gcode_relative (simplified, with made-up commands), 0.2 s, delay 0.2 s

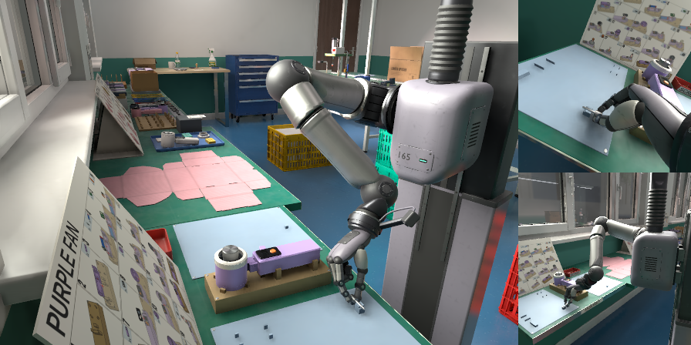R 408 73 19, 17 43 -88, 93 -37 0, 0, tips 13 32 104, 13 50 105, 5 38 54, -9 36 48. Base. Camera 878 379 448, -59 -73 -35, -78 63 1

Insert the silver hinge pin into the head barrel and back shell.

G91 G1 X0.6 Y-1.4 Z32.0 A0.0 B0.0 C0.0 S0.6
